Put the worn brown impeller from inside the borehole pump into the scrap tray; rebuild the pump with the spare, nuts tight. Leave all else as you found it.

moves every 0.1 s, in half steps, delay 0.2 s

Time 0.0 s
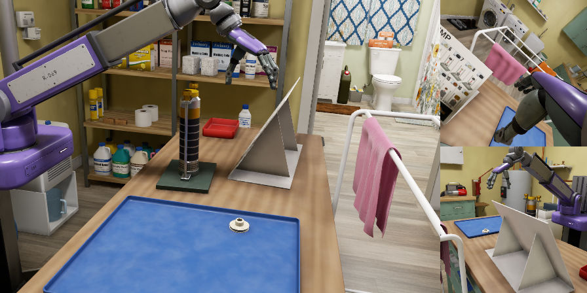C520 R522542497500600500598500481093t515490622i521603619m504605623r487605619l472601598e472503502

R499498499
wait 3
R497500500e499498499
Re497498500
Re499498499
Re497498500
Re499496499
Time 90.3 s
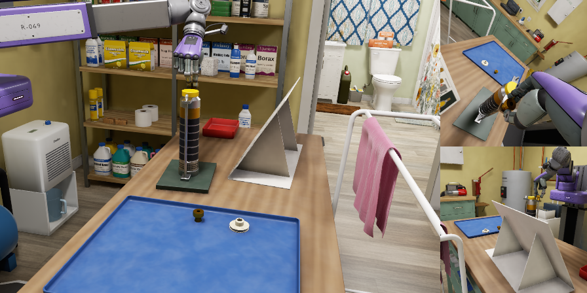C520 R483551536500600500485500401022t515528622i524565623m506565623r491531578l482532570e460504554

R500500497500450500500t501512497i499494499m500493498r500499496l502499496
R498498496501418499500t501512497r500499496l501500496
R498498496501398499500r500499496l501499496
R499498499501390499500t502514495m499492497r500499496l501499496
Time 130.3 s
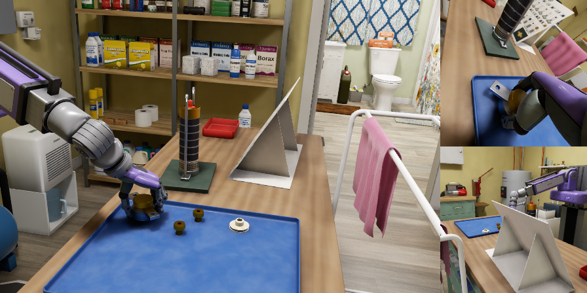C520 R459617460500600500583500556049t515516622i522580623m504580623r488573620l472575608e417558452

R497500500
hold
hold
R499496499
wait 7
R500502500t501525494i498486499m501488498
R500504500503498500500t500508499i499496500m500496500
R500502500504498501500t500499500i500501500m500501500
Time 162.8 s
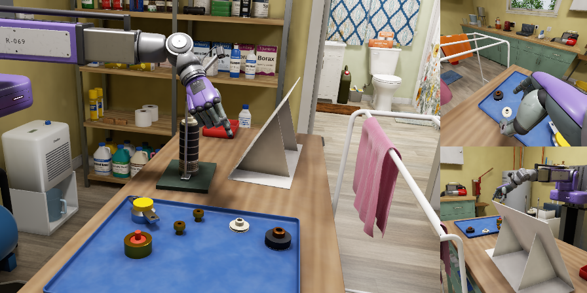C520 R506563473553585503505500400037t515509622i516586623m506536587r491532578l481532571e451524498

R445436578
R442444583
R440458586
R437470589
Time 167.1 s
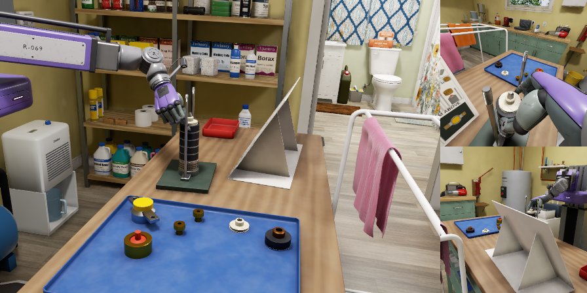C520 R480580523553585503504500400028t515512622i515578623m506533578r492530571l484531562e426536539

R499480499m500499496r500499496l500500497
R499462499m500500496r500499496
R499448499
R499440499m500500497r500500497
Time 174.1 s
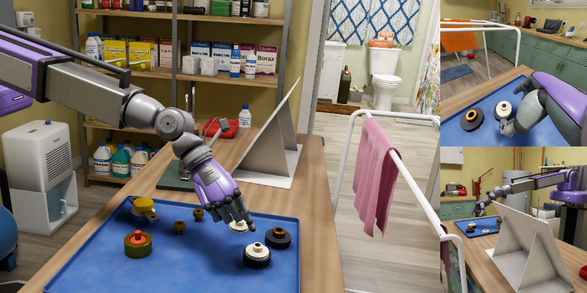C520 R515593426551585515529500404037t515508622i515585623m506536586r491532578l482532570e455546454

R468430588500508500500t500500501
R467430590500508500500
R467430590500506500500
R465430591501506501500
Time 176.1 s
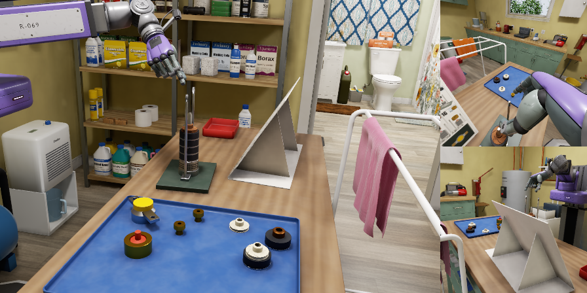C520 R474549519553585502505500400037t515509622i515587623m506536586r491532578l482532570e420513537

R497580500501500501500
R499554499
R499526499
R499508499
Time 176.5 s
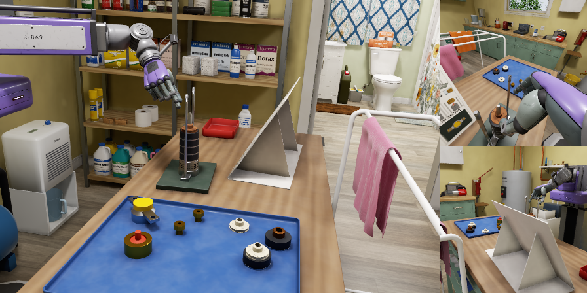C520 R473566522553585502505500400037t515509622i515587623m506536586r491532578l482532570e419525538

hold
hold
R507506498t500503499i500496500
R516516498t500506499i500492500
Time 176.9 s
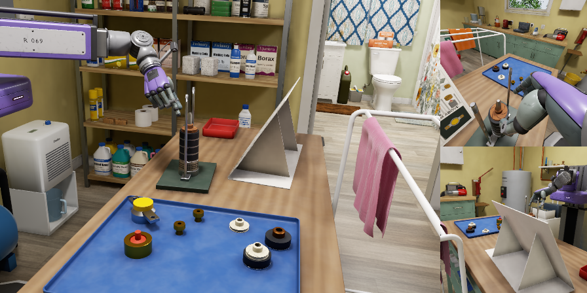C520 R473568523553585502505500400037t515509622i515587623m506536586r491532578l482532570e419526538

R521520498t500509499i500490500
R524520498t500509500i500489500
R521524498i500494500
R518526498t500505500i500496500
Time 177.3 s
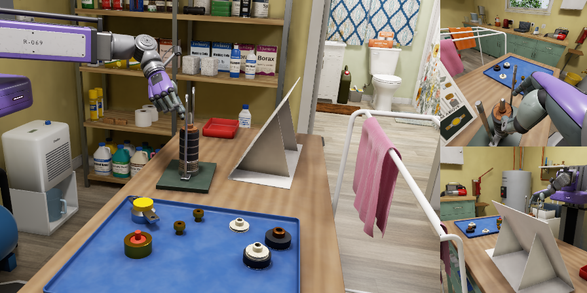C520 R477572523553585503505500400024t515517622i515576623m506536586r491532578l482532570e423529539

R513526498t500505500i500497500
R510524498t500494500i500500501
R504514498t500501500i500493500m500500499r500499498l501500499
Rt500500501i499500500m500500501r500499500l500501501
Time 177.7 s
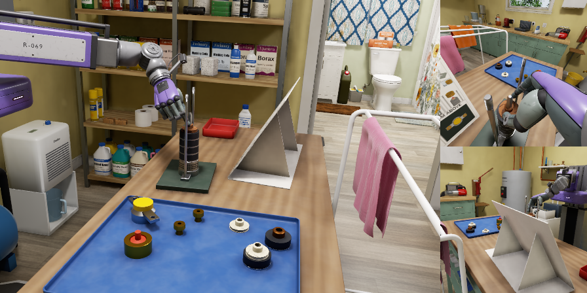C520 R480578523553585502505500400017t515522622i515572623m506536586r491532578l482532570e426534539

Rt500502500i500499500r500499500
Rt500504500i500501500r500501500l500501501
hold
Rt500504500i500494499r500500499
Rt500506500i500493499
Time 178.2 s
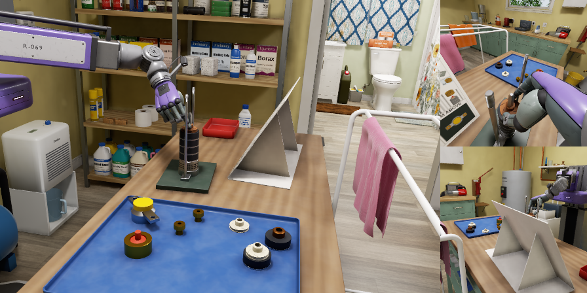C520 R481578523553585503505500400015t515522622i515570623m506536587r491531578l481532570e427535539

Rt500508500i501491499
Rt500510500
Rt500503499i500501500m500500499l501500500
Rt501506497i501497499m500499497r500499496l501499497
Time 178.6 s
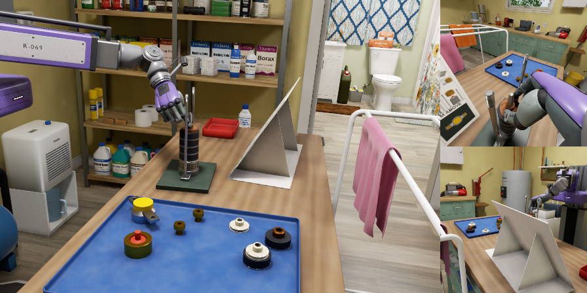C520 R481578523553585503505500400004t515530622i516562622m506536587r491531578l481533570e427535539

Rt501506497i501495499m500498496l502499496
Rt501508498i501491498m500498496r500499496
Rm500498496r500499496l502500496
Rm500498496r500499496l501500496
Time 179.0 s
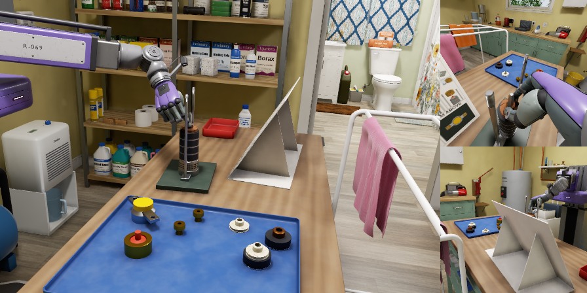C520 R481579523553585503505500400001t515532621i516562622m506535584r491530575l482532567e427535539

Rm500499496r500499496
R499496499m500499496r500499496l501499496
R499480499m501499496r500499496l501500496
R499462499m501499496r500499496l501500496
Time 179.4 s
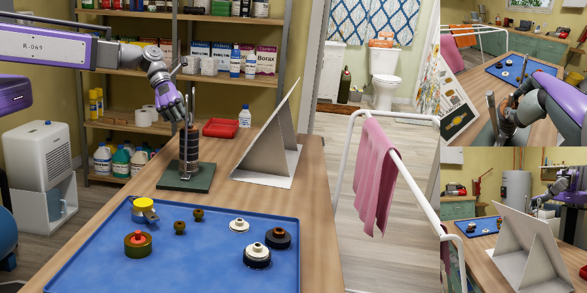C520 R481578523553585503505500400000t515532622i516562622m506533579r492529571l483531562e427534539

R499446499m500499496r500499496l500500497
R500438497m500499496r500500496
R500422497
R499408499m500500497r500500497
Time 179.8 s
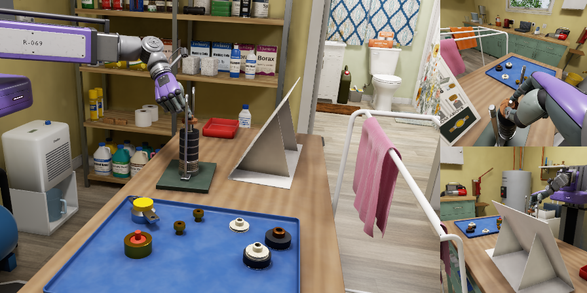C520 R481569523552585503505500400000t515532622i516562622m507532574r492528566l483531557e427527539

R499394501
R503390511500498497500
R511416544500490497500m500501498r500501498
R519450579500480500500
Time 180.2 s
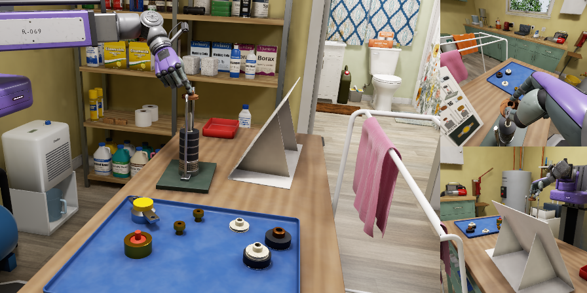C520 R481549524553585503505500400000t515532622i516562622m507532571r492528565l483531557e427510540

R523484603500476500500
R526504611500474500500
R525520613501472499500
R525528610501472499500
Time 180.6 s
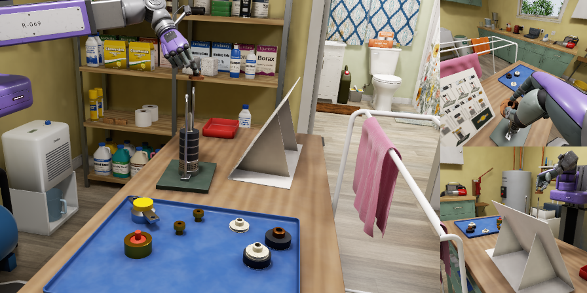C520 R485543543551585510520500402000t515532622i516562622m507532570r492529564l483531557e429506552

R523538606501472499500
R525546604501472499500
R523556600501472499500
R520560597501472499500
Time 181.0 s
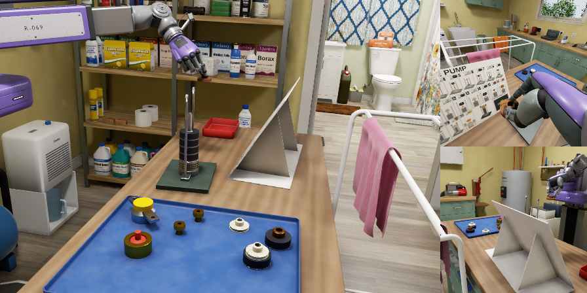C520 R491551565549585520538500408000t515532622i516562622m507532570r492529564l483531557e432512566

R520562594500472500500
R520564594501472501500
R523564594503472500500
R522564596503472500500
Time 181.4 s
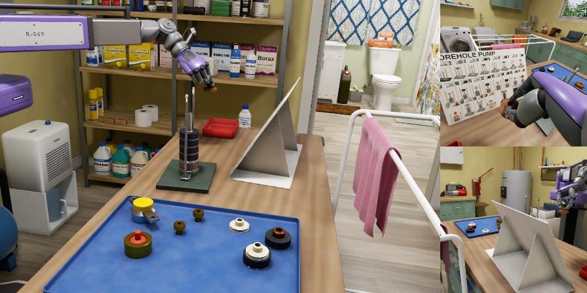C520 R495563586544585528555499416000t515532622i516562622m507532570r492529564l483531557e435522577

R520564594501472499500
R522564593501474499500
R522564596500472500500
R523562594501472501500
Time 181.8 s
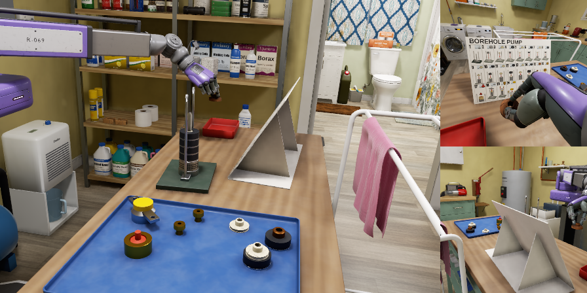C520 R500577606538585536569499428000t515532622i516562622m507532570r492529564l483531557e440534589

R523564594503472500500
R522564593501474499500
R520562592501474499500
R520556586503476500500
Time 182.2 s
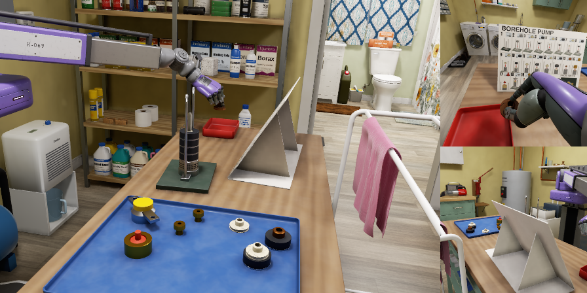C520 R504590626531585543582500442000t515532622i516562622m507532570r492529564l483531557e446545601

R516544565501482501500
R511530544500486500500
R503516523
hold
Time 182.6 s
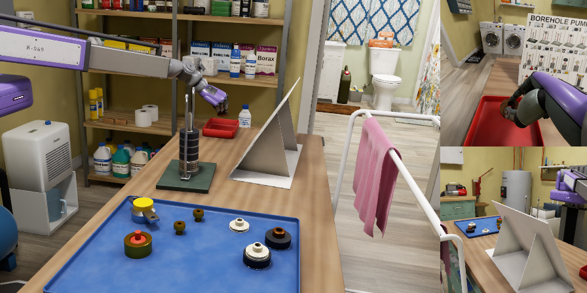C520 R508599640524585547589500454000t515532622i516562622m507532570r492529564l483531557e451554610

hold
hold
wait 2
R500510503500498500500
R500526506
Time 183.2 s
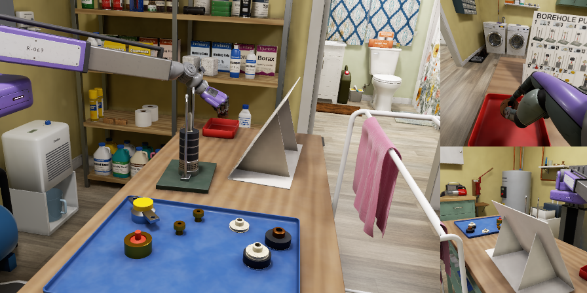C520 R508600641524585547589500455000t515532622i516562622m507532570r492529564l483531557e451554610

R502540507501496499500
R500544506
R499544501500498500500
R500540500
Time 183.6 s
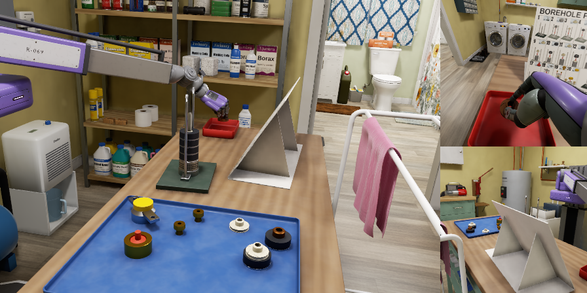C520 R508607643523585548590500457000t515532622i516562622m507532570r492529564l483531557e452561611

R499532499
R499524499
R499510499
hold
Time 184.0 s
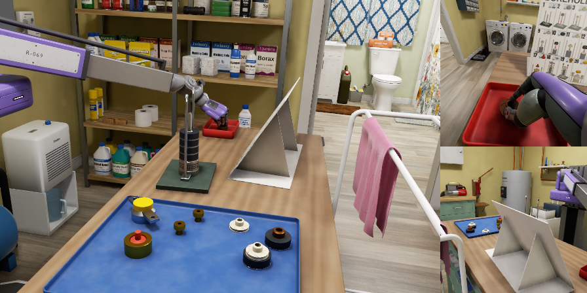C520 R508615643523585548590500457000t515532622i516562622m507532570r492529564l483531557e452568611

hold
Rt500504499i500496499r500500499
R499498499503500500500t499500500i500501500r500500501
R499498499504500498500t500499500r499500500
Rr500500499
R500498497503500497500t500499500i500501500r500500499
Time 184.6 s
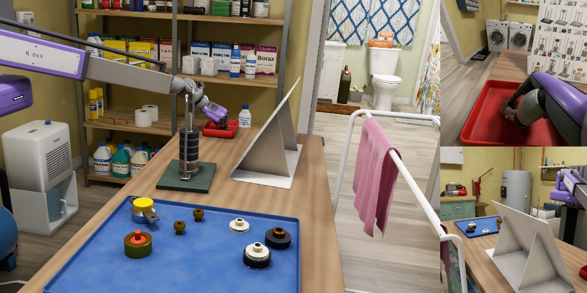C520 R508616643523584549590500457001t515532622i516563622m507532570r492529565l483531557e452568611

R499496499t500499500
R499484499500500500500t500494500i500505501m500500501r500500501
R499468499t500493500i499507501m500500503r500500503l500500502
R497452494497500503500t500495500m500502511r499502509l500500509
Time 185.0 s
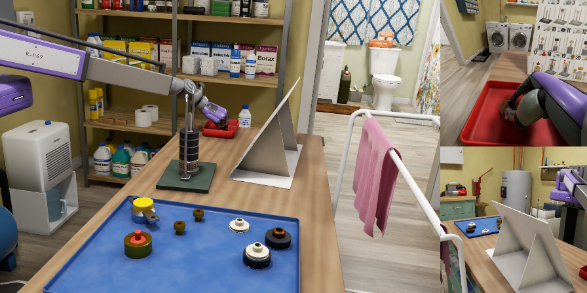C520 R508615643524583550590500457003t515530622i516564622m507532570r492529565l483531557e452568610

R494444489m500501507l500500506
R488444475497500500500m499503511r499501506l500501509
R484446465m499502507r500501504
R484456465m499502507r500501503l500501505
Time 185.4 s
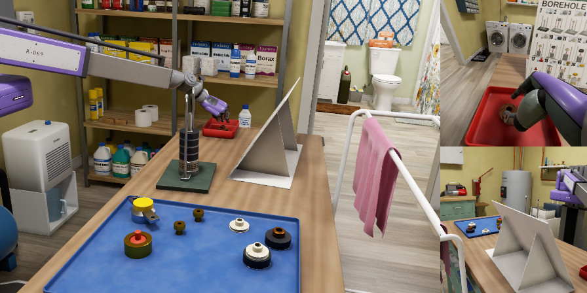C520 R508606642523584548590500457012t515524622i515570623m507534578r492530573l483531564e451559609

R487470473r500501503
R494484486i500501500m500501502l500501502
R497494494l500501502
hold
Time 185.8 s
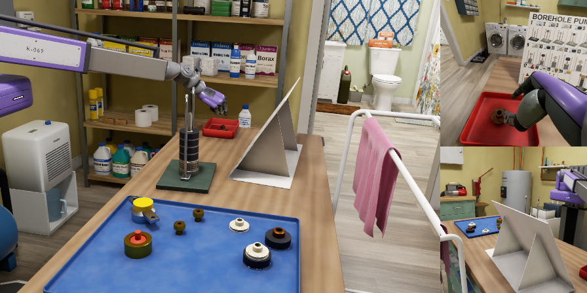C520 R505599636523585548590500457014t515524622i515570623m506536586r492531578l482532569e448553604

hold
R498488479500504500500t500501500i500499500
R499480458500508500500
R498468429500512500500
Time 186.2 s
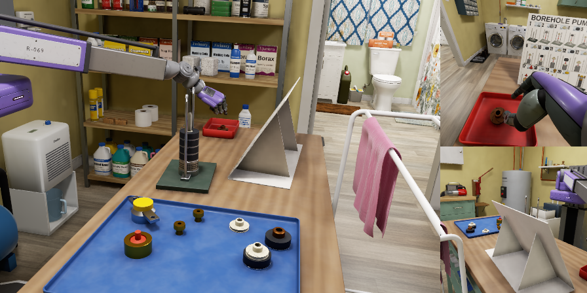C520 R505598634524585548590500456014t515524622i515571623m506536586r491531579l482532570e448553603

R500460411500516500500
R499454397500518500500
R501452392500520500500
R499452391500522500500
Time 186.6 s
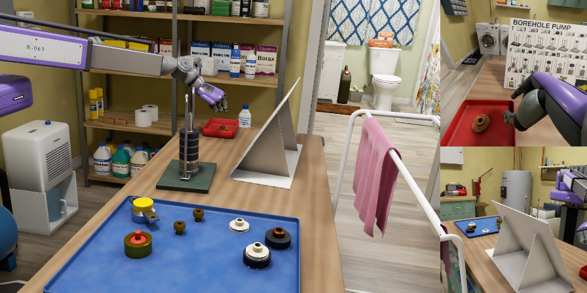C520 R505591618528585545585500447013t515525622i515570623m506536586r491531579l482532570e446546591

R499452391499522501500
R501452392499520501500
R501452392500520500500
R499452391500522500500
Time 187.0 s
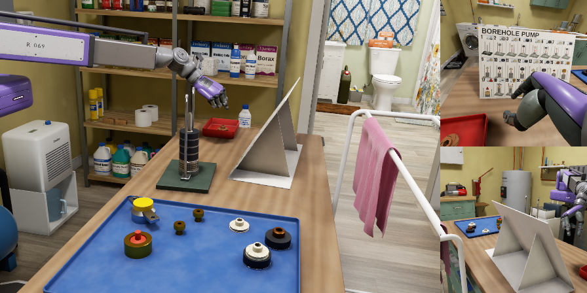C520 R505581596534585541577500436013t515525622i515570623m506536586r491531579l482532570e444538576

R501452392500522500500
R500454390499522499500
R502452391499522499500
R499456391500522500500
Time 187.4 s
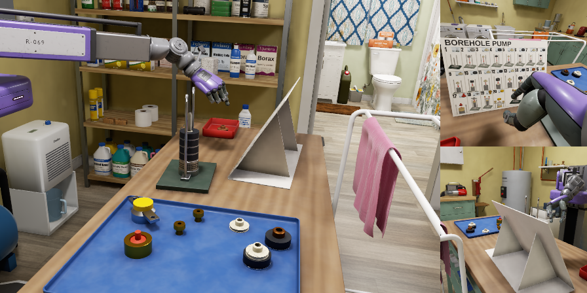C520 R506572573540585536566500425013t515525622i515570623m506536586r491531579l482532570e443530562

R500462390500522500500
R500470387499522501500
R500476384497522500500
R500484384499522499500
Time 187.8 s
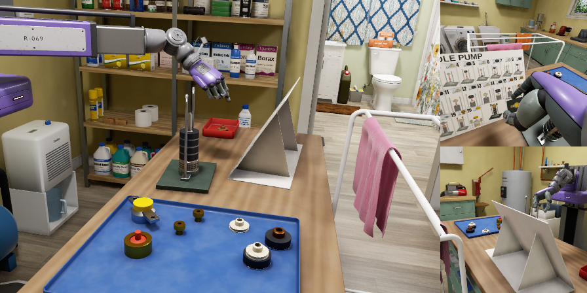C520 R506565551544585529554501416013t515525622i515570623m506536586r491531579l482532570e443523547

R500492384500522500500
R500498384500522500500
R500500384499524499500
R500508384499524499500
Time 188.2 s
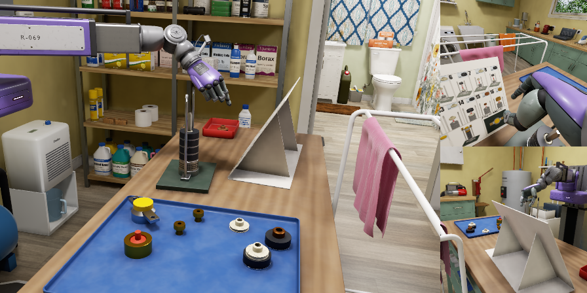C520 R506563527548585522541501409013t515525622i515570623m506536586r491531579l482532570e444522532

R500516384499522501500
R499526385499522501500
R500532390500522500500
R501542392499522499500
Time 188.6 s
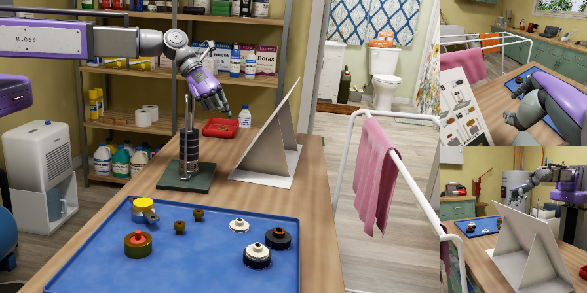C520 R507565506551585515528501404013t515525622i515570623m506536586r491531579l482532570e445523521

R501550395499520499500
R499558400499520501500
R499564402499520501500
R501566407500518500500
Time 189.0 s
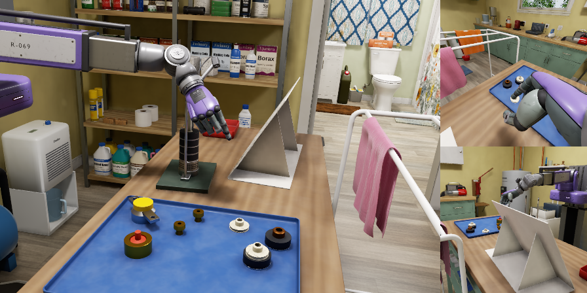C520 R507576481553585507512500401013t515525622i515570623m506536586r491531579l482532570e449533504

R501566407499518499500
R500562411500518500500
R500558417500516500500
R499544435500514500500
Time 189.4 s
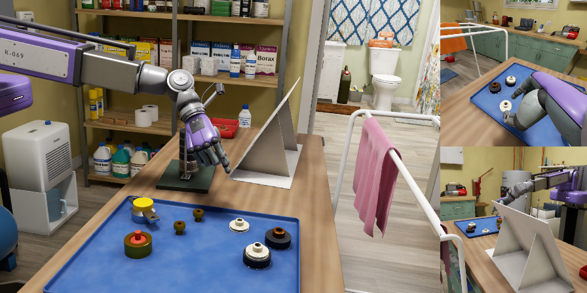C520 R508590462553585500500500400013t515525622i515570623m506536586r491531579l482532570e453545491

R499530455499510501500
R498514476
hold
hold
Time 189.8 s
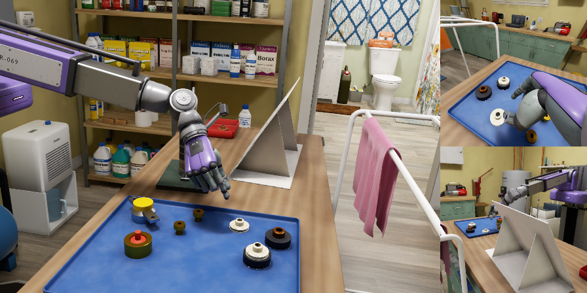C520 R508597452552585496493500400013t515525622i515570623m506536586r491531579l482532570e456551484

hold
R508512500
R518528501499496499500
R528546502
R531556502501494499500
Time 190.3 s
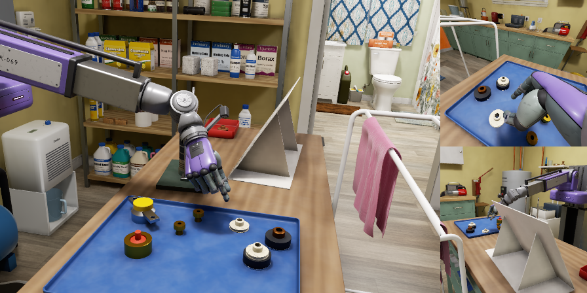C520 R509599452552585496493500400013t515525622i515570623m506536586r491531579l482532570e458553484

R530558501
R520550500
R510538498
R503526500
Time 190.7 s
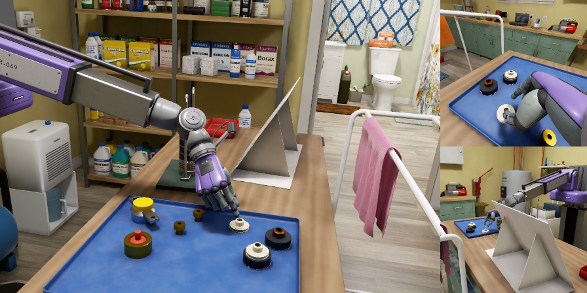C520 R515610453553585498496500400013t515525622i515570623m506536586r491531579l482532570e463563484

R499514499
hold
R499498499
hold
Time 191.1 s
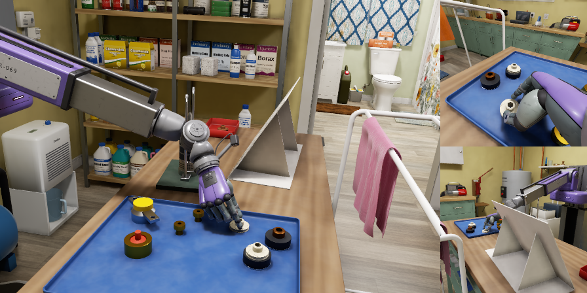C520 R516616453553585498496500400013t515525622i515570623m506536586r491531579l482532570e464567484

hold
Rt500503500i500494499
Rt500507500i501492499
Rt500510500i501494499
Rt500504500i501496500
Rt500504500i500496499
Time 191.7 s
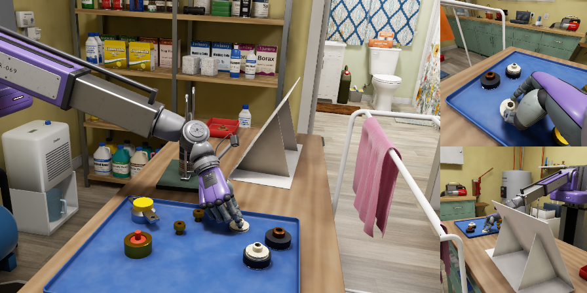C520 R516616453553585498496500400004t515531622i516563622m506536586r491531579l482532570e464567484

Rt501502499i500501500r500500499
Rt501507497i500497499m500498496r500499496l501499497
Rt501508497i501496499l501499496
Ri501494499m500498496r500499496l502499496
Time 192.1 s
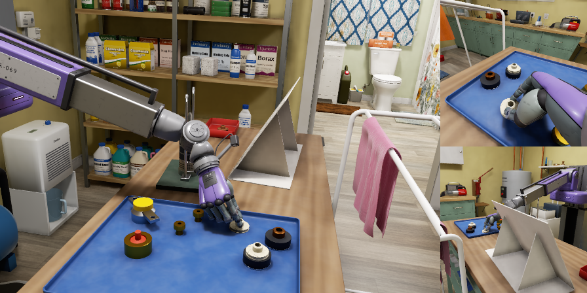C520 R516616453553585498496500400002t515533622i516564622m506536586r492531578l482532569e464567484

Rt500505499i501494499m500498496r500499496l502499496
Rm500498496r500499496l501500496
Rm501499496r500499496l501499496
Rt501506498m501499496r500499496l501499496
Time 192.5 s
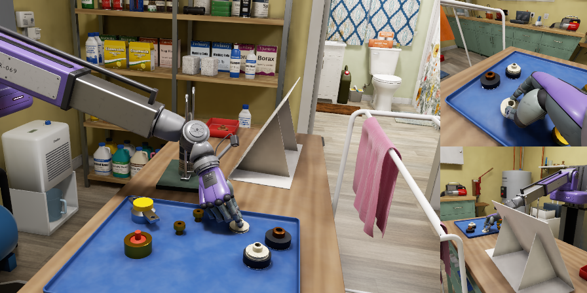C520 R516616453553585498496500400000t515534621i516563622m506533580r492530573l484531564e464567484

R499494499i500494499m500499496r500499496l500500497
R499480499m500499496r500499496l500500498
R497460500i501493499m500499496r500499496l500501498
R496434502t501506498i501492498m500500496r500500496
